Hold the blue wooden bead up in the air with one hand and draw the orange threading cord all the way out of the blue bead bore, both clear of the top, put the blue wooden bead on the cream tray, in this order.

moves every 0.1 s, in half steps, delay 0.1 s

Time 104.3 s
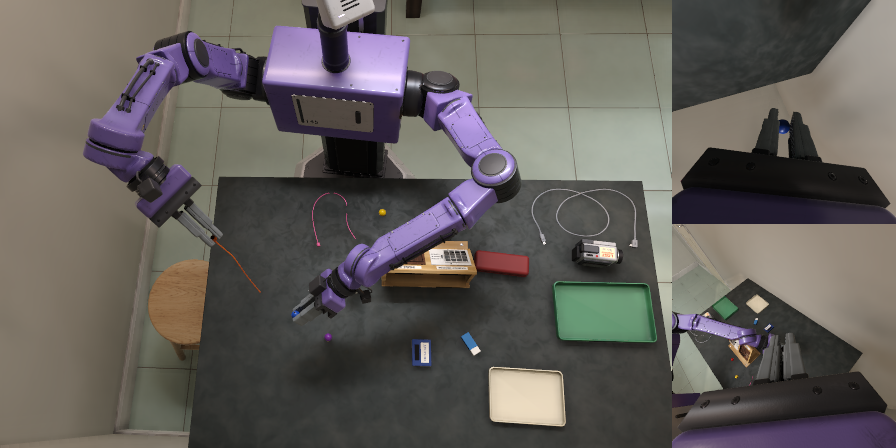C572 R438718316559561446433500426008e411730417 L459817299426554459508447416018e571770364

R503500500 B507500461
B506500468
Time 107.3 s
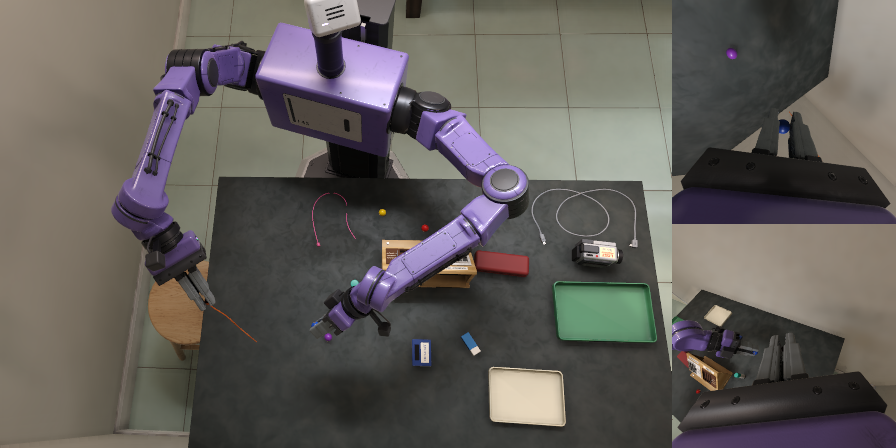C572 R432749292541561433415501448008e416736411 L477816291438574472456439434018e576770357

R544612419497514500500 L635516464479520464500
R538620444500514500500 L636520466479520464500
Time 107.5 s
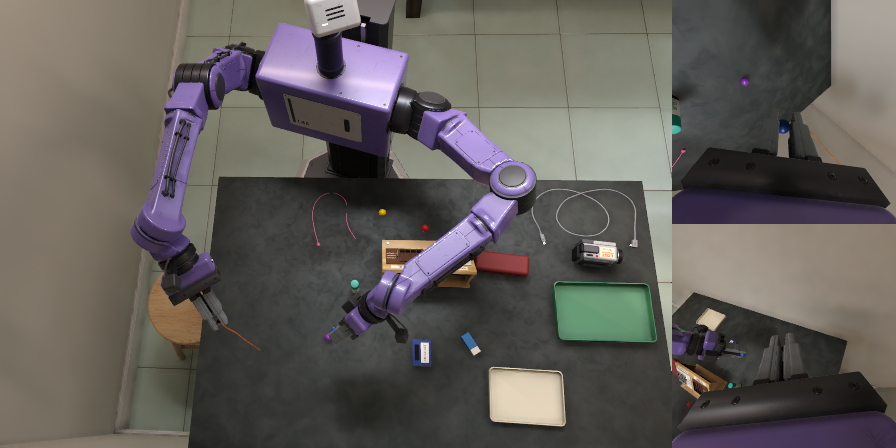C572 R436758284539561431413500451008e419740406 L488818288444578471447440441018e581771359

R530628474500510500500 L635520464481520463500
R520632515503502503500 L635524464481520463500
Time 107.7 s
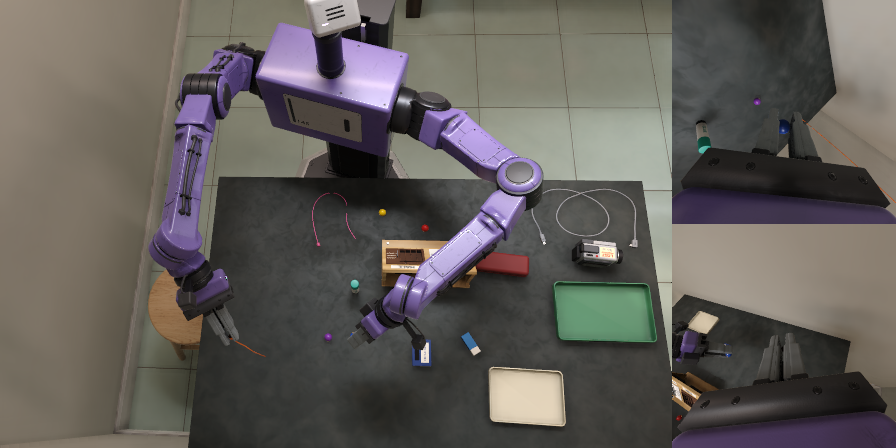C572 R439768279536561430411500454008e421743402 L499819285450581469438442447018e585772362

R509630550506494506500 L635524464481520463500
R503624575507488507500 L635526464478520463500
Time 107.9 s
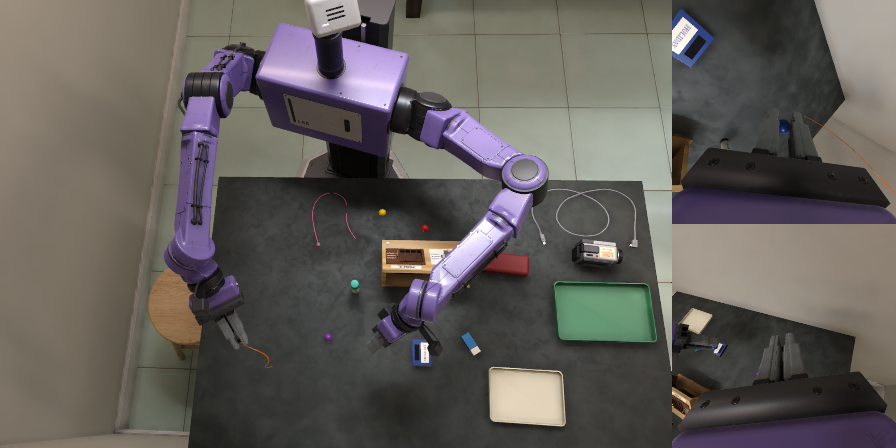C572 R441779280535562430411500455008e423743402 L510821282457584468429446454018e588773364

R501622588510486507500 L634526466478520463500
R503620595510484507500 L635530464478520463500
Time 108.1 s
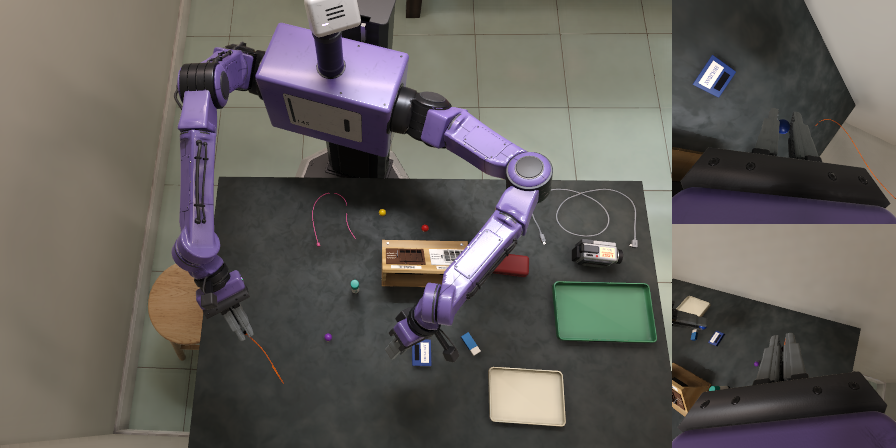C572 R441789287536564432412499452008e421740406 L521823279463586465422451462018e590774366

R502616598513482507500 L635532464479520464500
R501614602511482509500 L634534463479520464500
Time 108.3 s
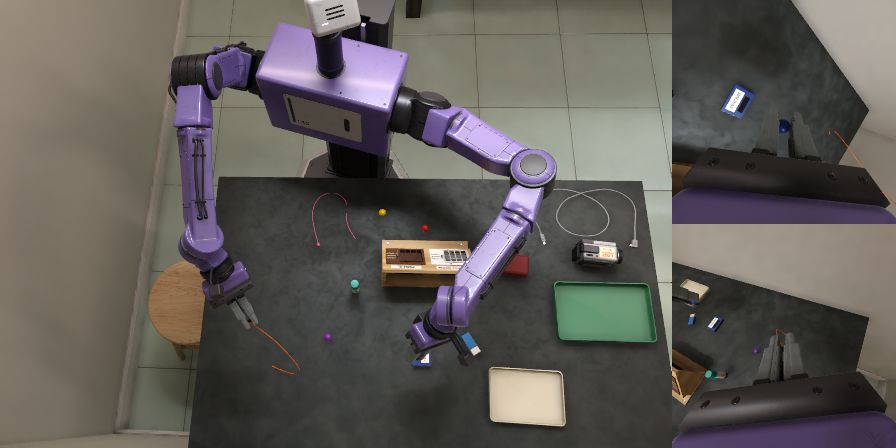C572 R441799294538566435414498448008e418737409 L532825277470587461415457470018e593776368

R501612605513482507500 L632536464479520464500
R501610608511484509500 L631538463479520464500
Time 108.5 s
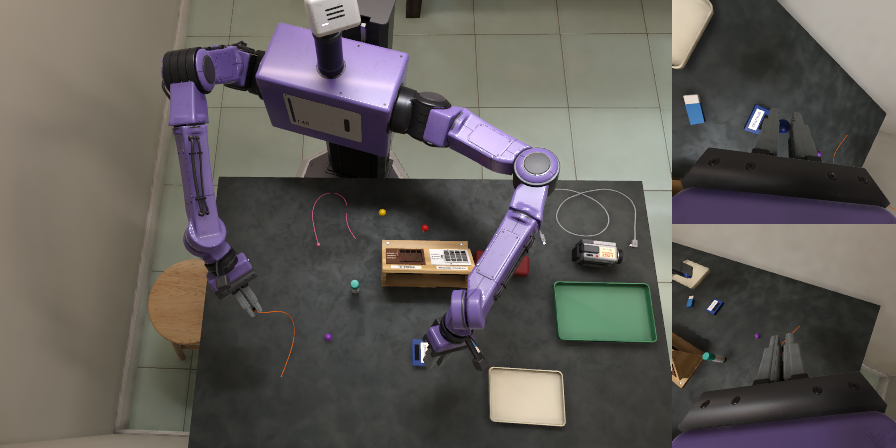C572 R441809303539569439417498444008e414736411 L543828274476588458409464477018e595778370

R501608608513484507500 L629540464479520464500
R501606608511484509500 L628544466479520464500
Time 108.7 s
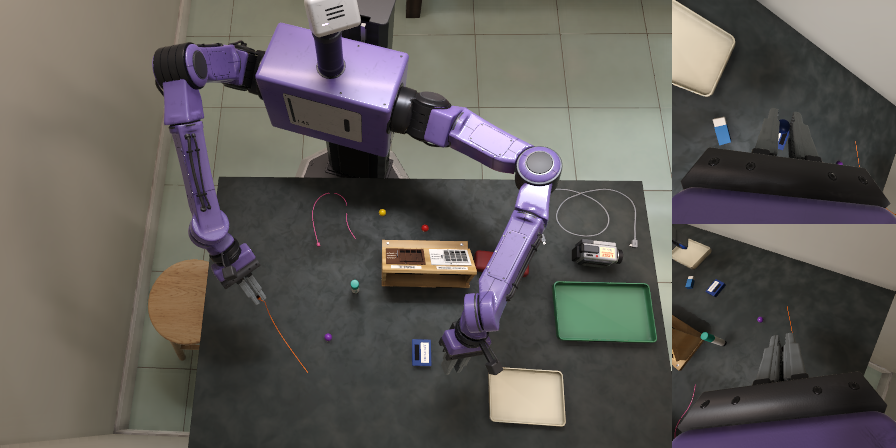C572 R441818311540572443420498440008e410735414 L554831271482587454405472485018e597780372

R501606608511484506500 L627548464478520463500
R499606609510484507500 L624552467478520463500
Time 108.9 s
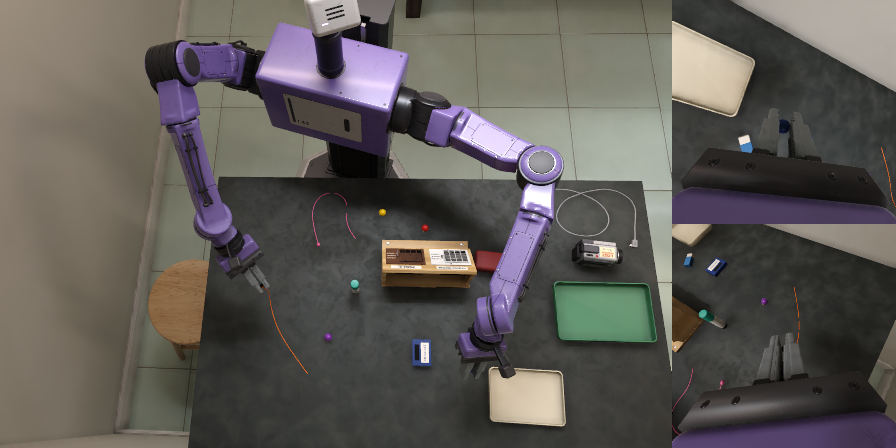C572 R441826320541574447423498437008e406735415 L564835268488586450402481492018e599782374

R498604610510484507500 L621556467479518467500
R498604610511484509500 L612562470485512476500
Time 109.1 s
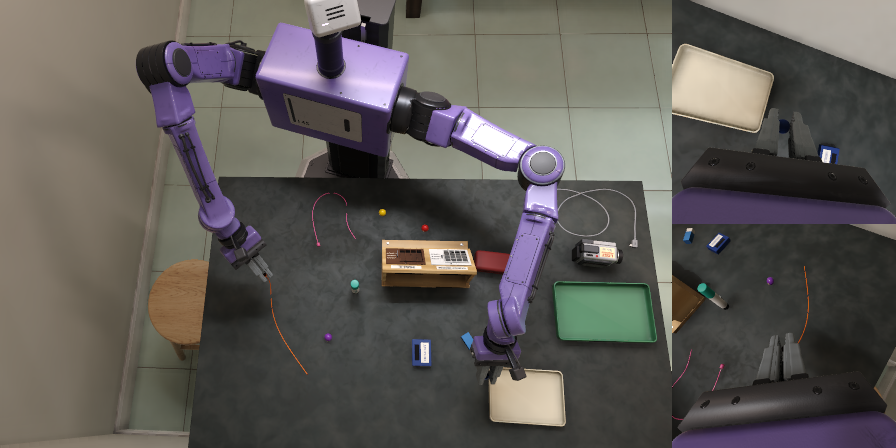C572 R441835329542576451426498433008e400737416 L575839265494584445400491498018e600785375

R499602606513484507500 L604570472492506486500
R501594596511484506500 L585572479
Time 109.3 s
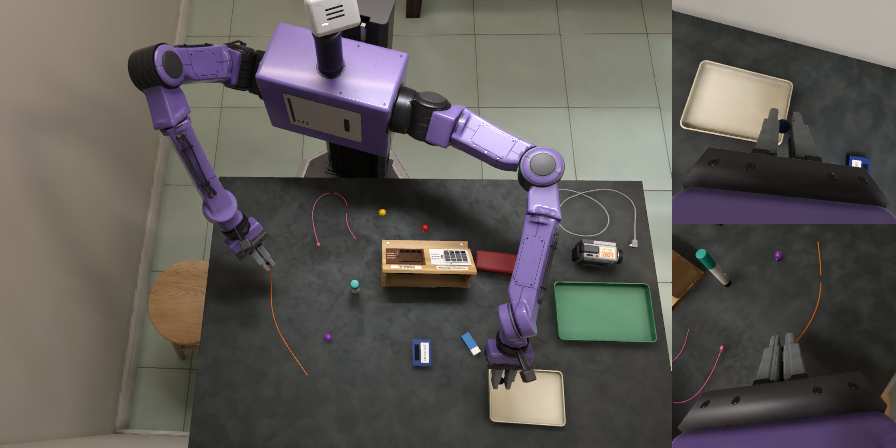C572 R440843338542579455429498430008e396739416 L584845262497582442400498502018e601787376

R499584582508486506500 L565570481
R499566565507490504500 L541560488
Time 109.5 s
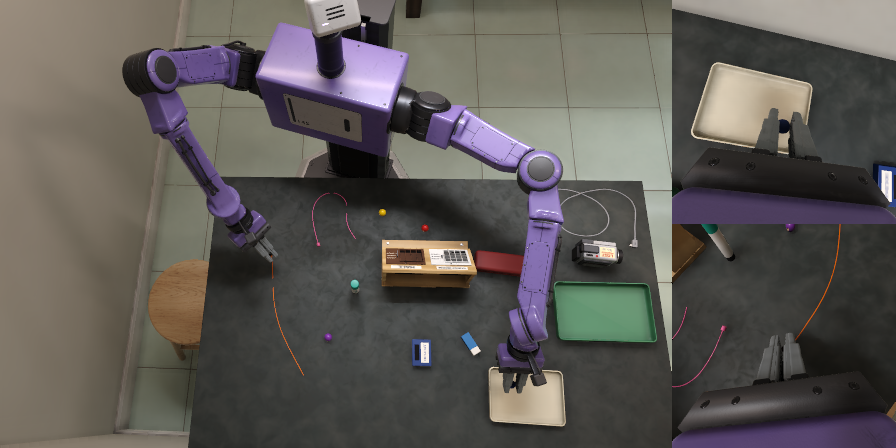C572 R441851346543581460432499427008e391742415 L591851260498581442400500503018e601788375

R498550547504494504500 L523548495
R501530527503496503500 L510530499
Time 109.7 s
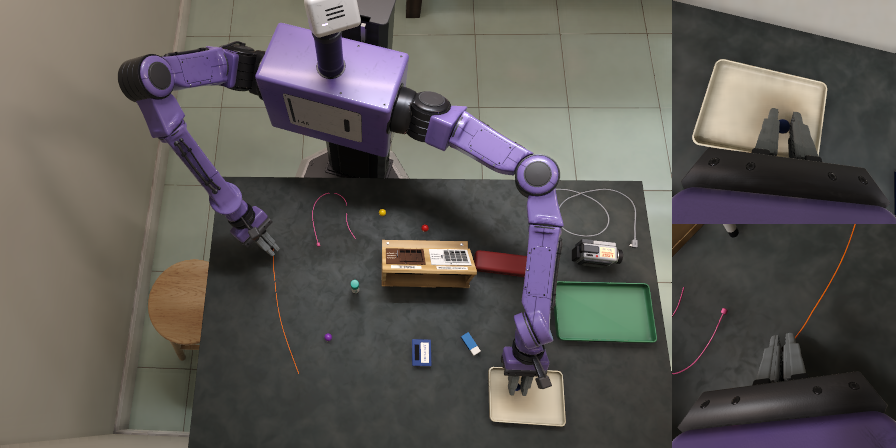C572 R440857351543582462434500425008e388745414 L594856259499581442400500503018e599789373

hold
hold
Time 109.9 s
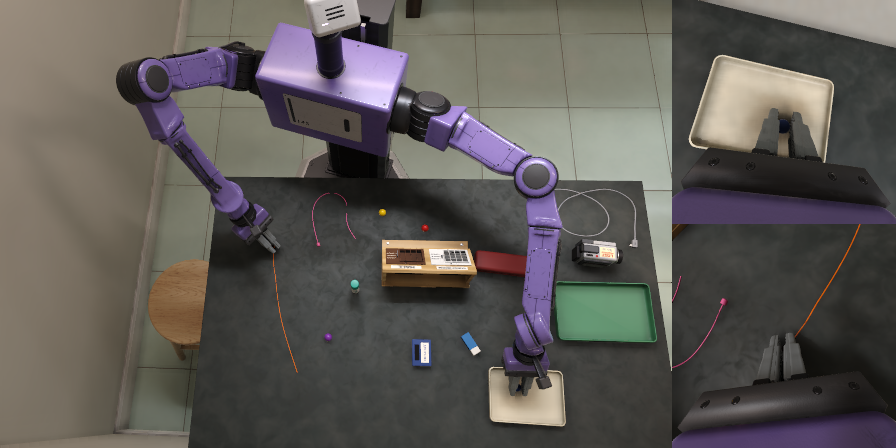C572 R440859353543583463435500424008e386746414 L595858259499581441400500503018e599789372

hold
hold
hold
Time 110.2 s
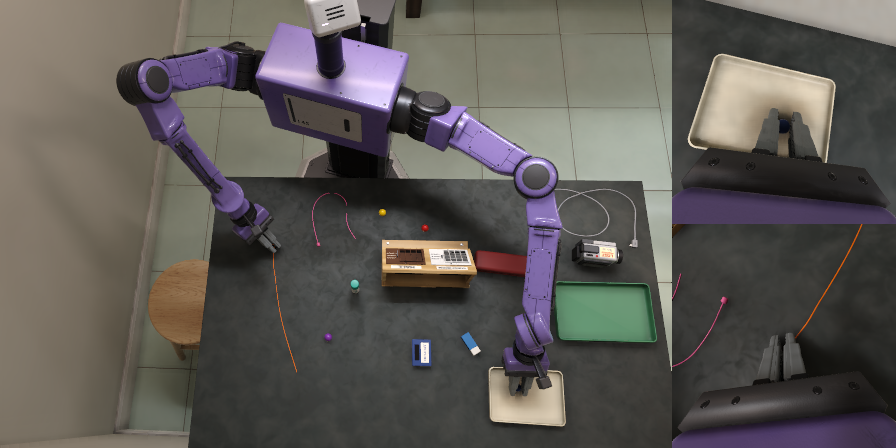C572 R441860354543583463435500424008e386747413 L595859259499581441400500502018e599789372

hold
L499500499
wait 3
R499500501500500500522 L499498501500500500517
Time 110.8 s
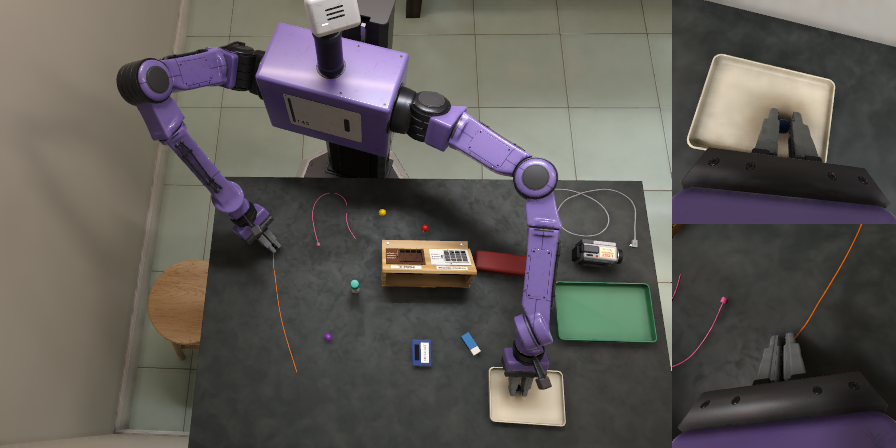C572 R441860354543583463435500424008e386747413 L595859259499581441400500502018e599789372

hold
hold
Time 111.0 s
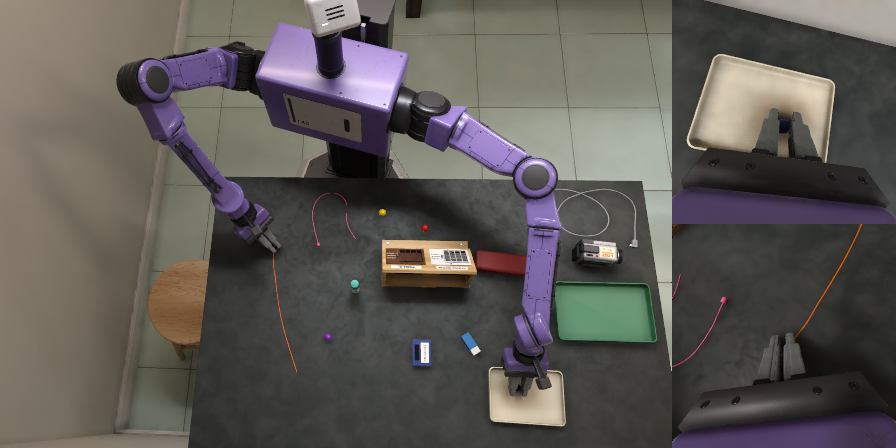C572 R441860354543583463435500424010e386747413 L595859259499581441400500502024e599789372

L500500500
R500496500 L500498500
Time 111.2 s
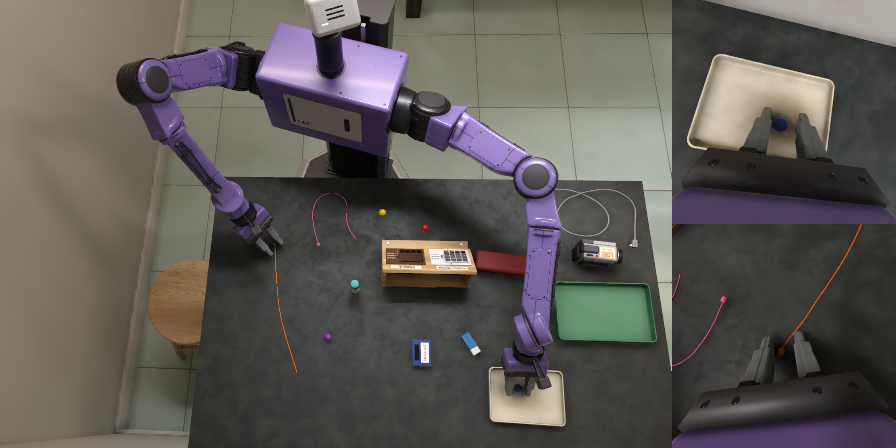C572 R440860354543583463435500424030e386747413 L595858259499581441400500502035e599789372

R499480501501500499500 L500480500500502500500
R496456504 L500456500
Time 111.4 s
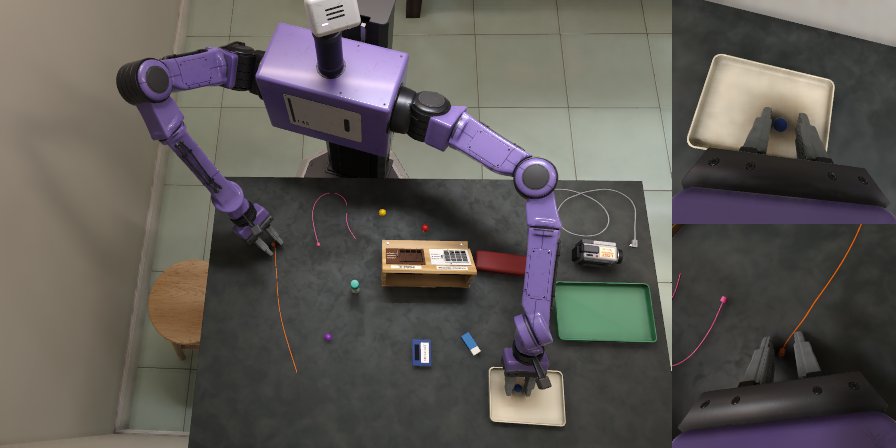C572 R440860354543583463435500424030e386747414 L595859259499581441400500502035e599789372

R489424508 L501424507
R483400517501500501500 L504402516
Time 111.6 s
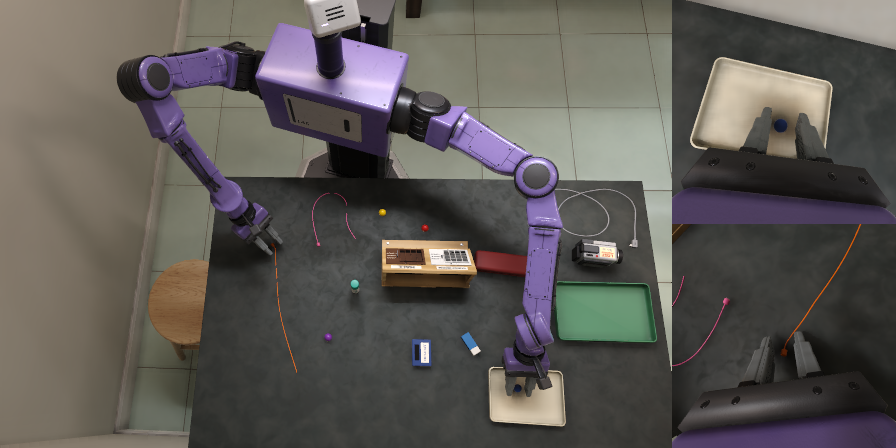C572 R440857354543583464435500424030e388744415 L595856259498581442400500503035e599789372

R476388521 L507390527
R471390525 L509394533
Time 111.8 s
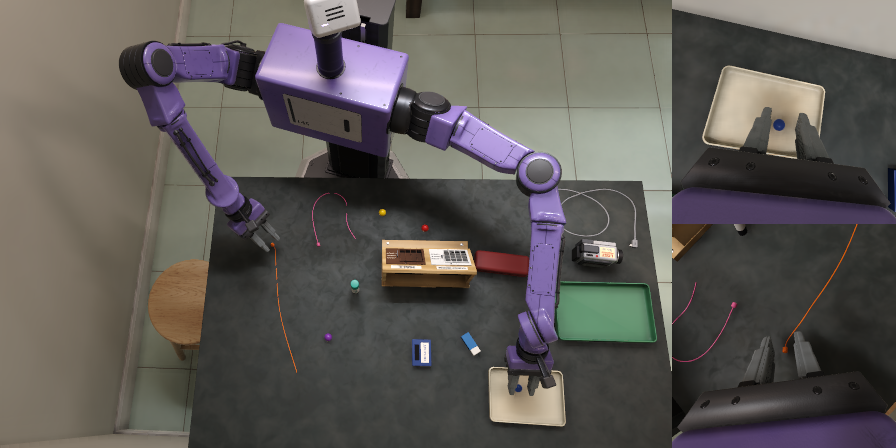C572 R439850355543583464435500424030e391738421 L595849260498581441400500503035e601788375

R474404522 L508408531
R478422518 L507426524500500500500
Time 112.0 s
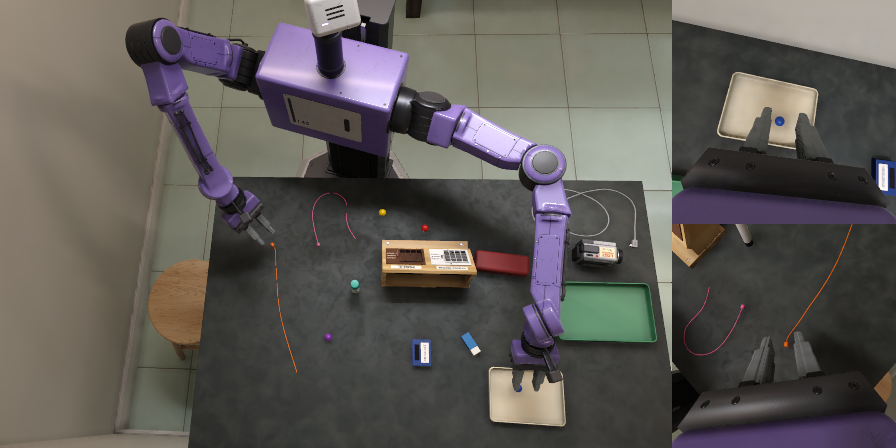C572 R437840357542583464435500424030e396731429 L596840263498581441400500503035e603788379

R487450512 L503452514
hold
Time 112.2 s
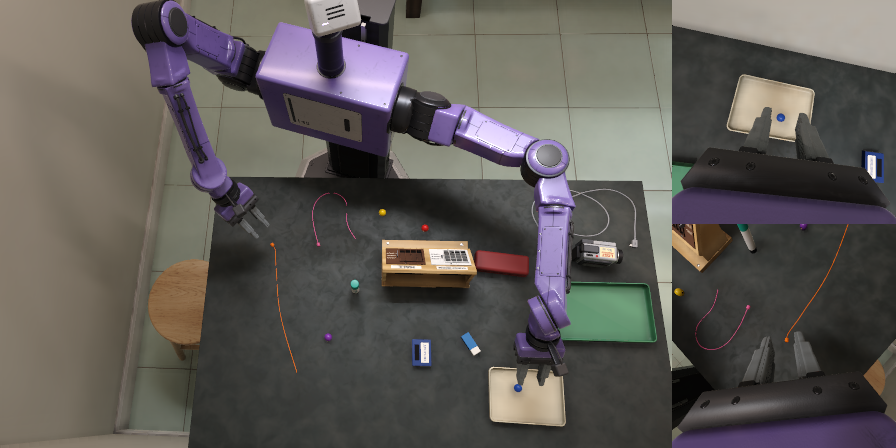C572 R435833359542583464435500424030e400728436 L597833265498581441400500503035e605789381

hold
hold
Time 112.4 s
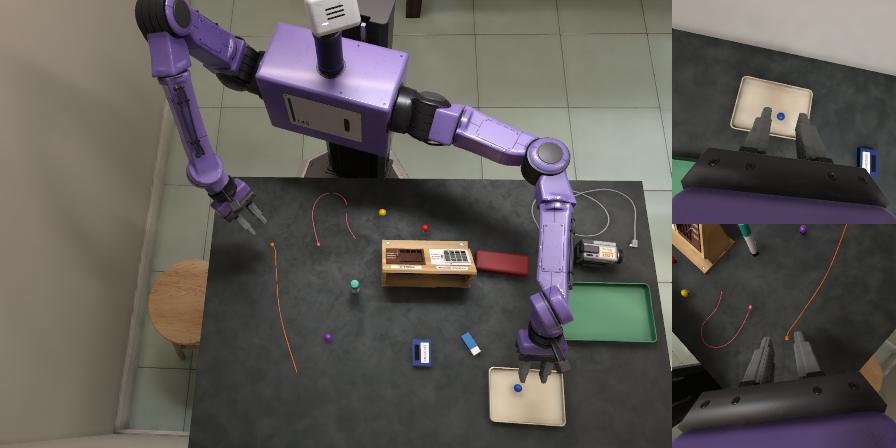C572 R434830359542583464435500424030e401726439 L597830266498581441400500503035e605789382

R499500499
hold
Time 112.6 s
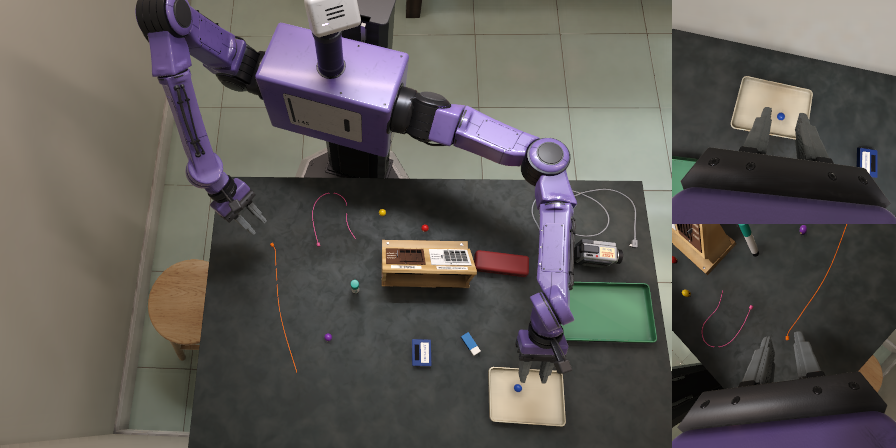C572 R434830359542583464435500424030e402726439 L597830266498581441400500503035e605789382

hold
hold
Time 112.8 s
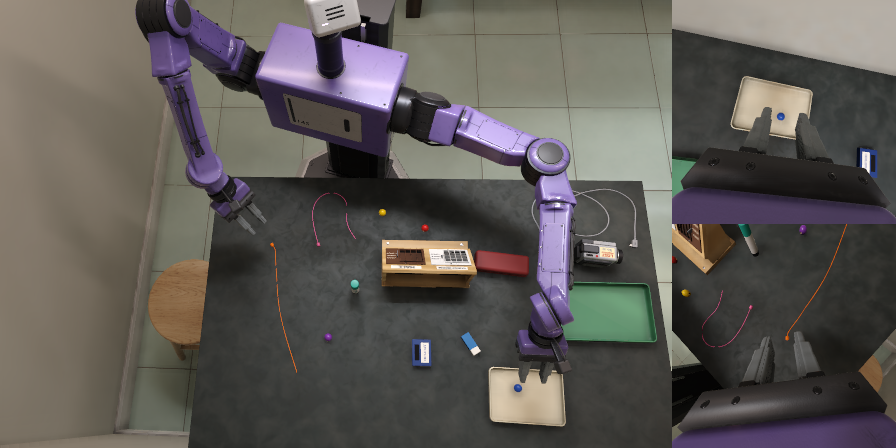C572 R434830359542583464435500424030e402726439 L597830266498581441400500503035e605789382

hold
hold
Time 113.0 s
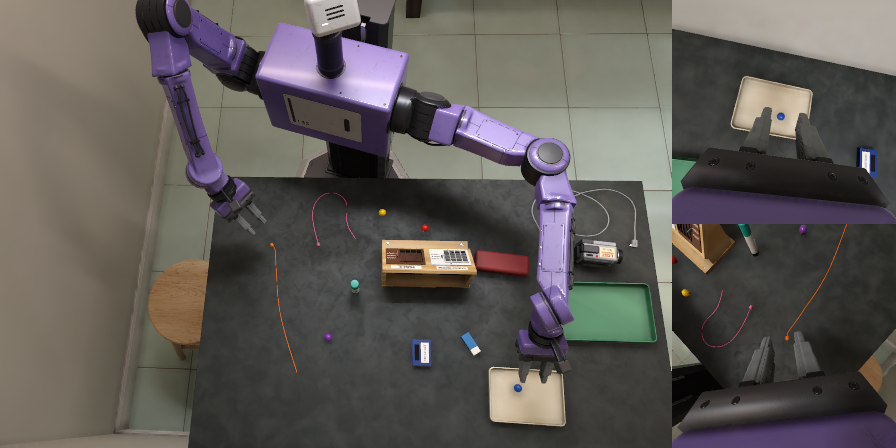C572 R434830359542583464435500424030e402726439 L597830266498581441400500503035e605789382

hold
hold
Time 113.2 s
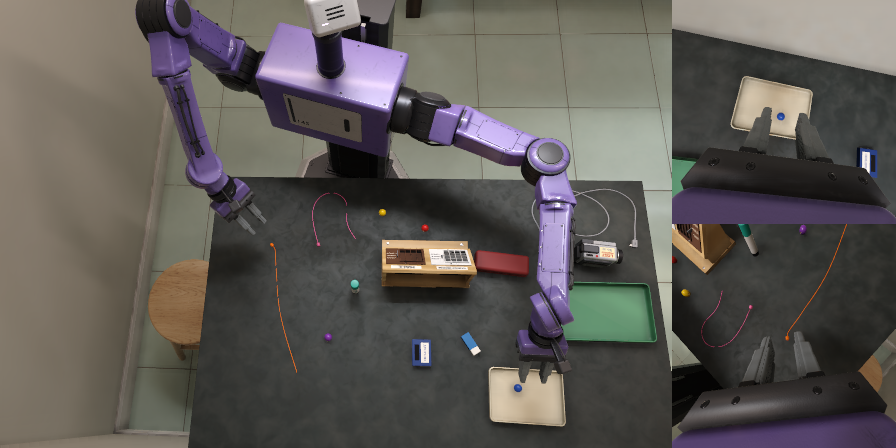C572 R434830359542583464435500424030e402726439 L597830266498581441400500503035e605789382

hold
hold
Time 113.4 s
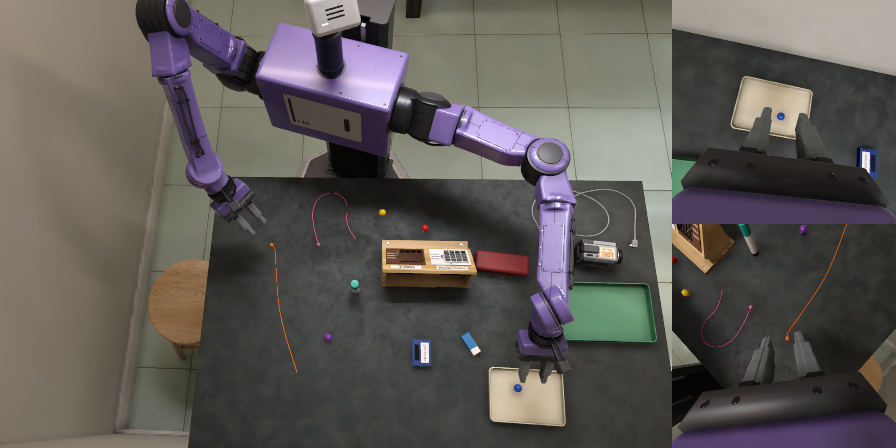C572 R434830359542583464435500424030e402726439 L597830266498581441400500503035e605789382

hold
hold
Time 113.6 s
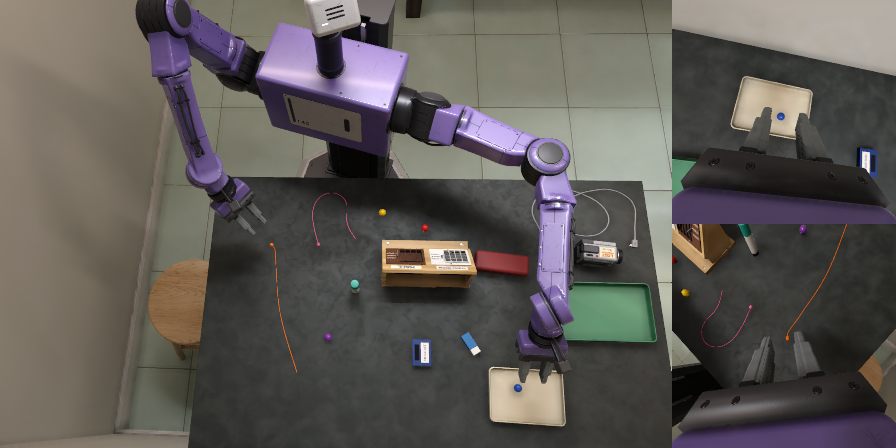C572 R434830359542583464435500424030e402726439 L597830266498581441400500503035e605789382

hold
hold
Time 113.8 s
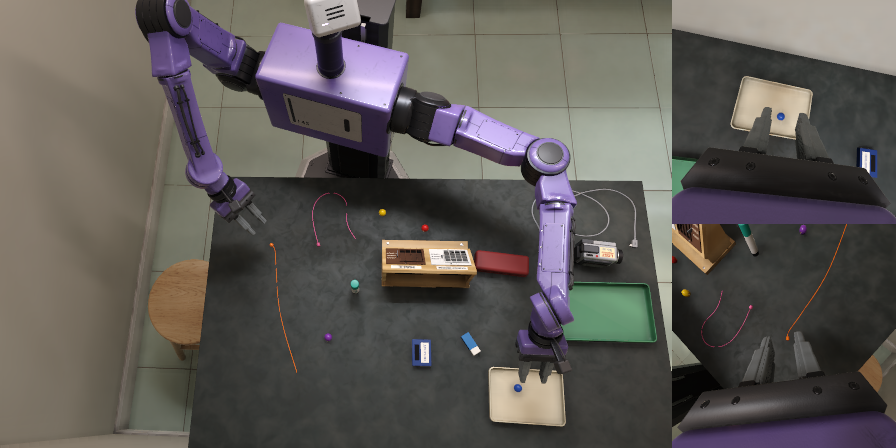C572 R434830359542583464435500424030e402726439 L597830266498581441400500503035e605789382

hold
hold
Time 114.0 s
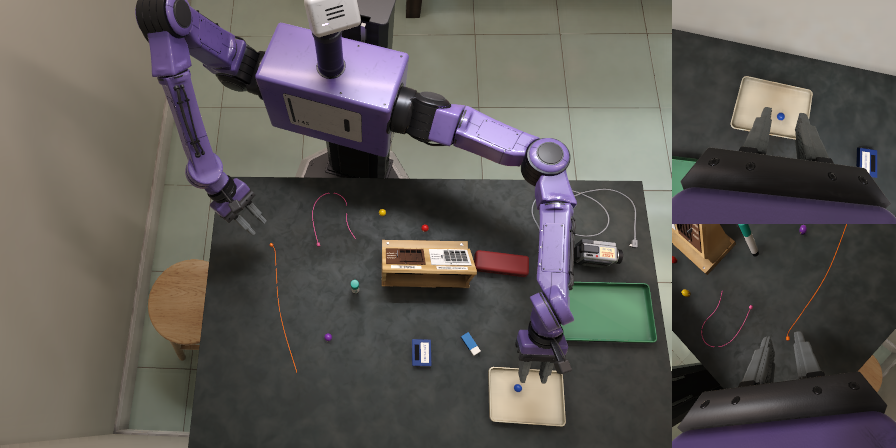C572 R434830359542583464435500424030e402726439 L597830266498581441400500503035e605789382

hold
hold
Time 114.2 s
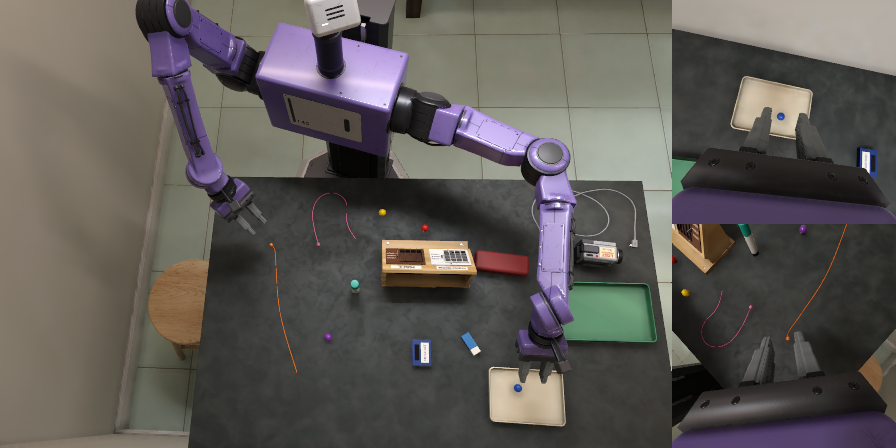C572 R434830359542583464435500424030e402726439 L597830266498581441400500503035e605789382

hold
hold
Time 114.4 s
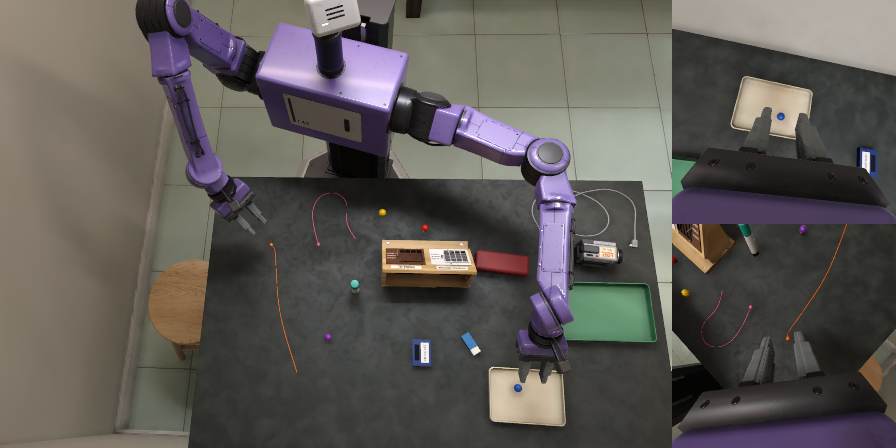C572 R434830359542583464435500424030e402726439 L597830266498581441400500503035e605789382

hold
hold
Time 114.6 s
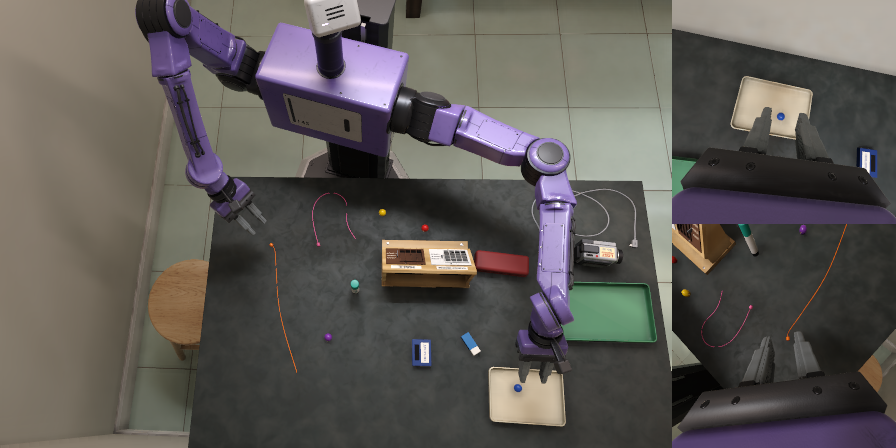C572 R434830359542583464435500424030e402726439 L597830266498581441400500503035e605789382

hold
hold
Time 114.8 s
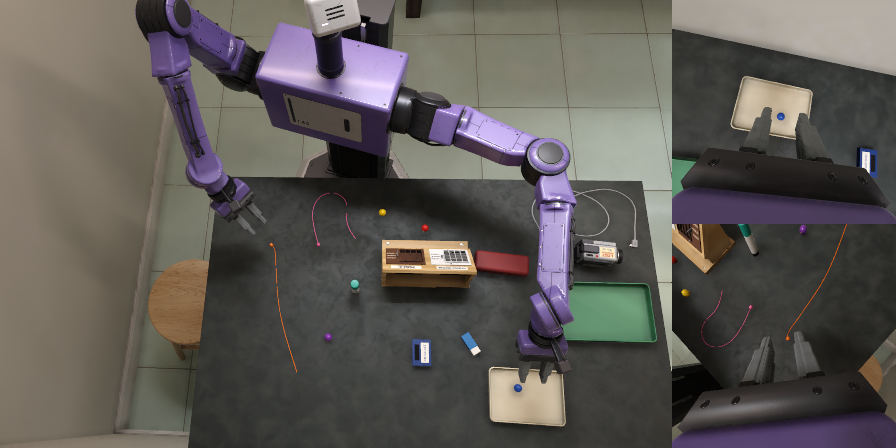C572 R434830359542583464435500424030e402726439 L597830266498581441400500503035e605789382

done
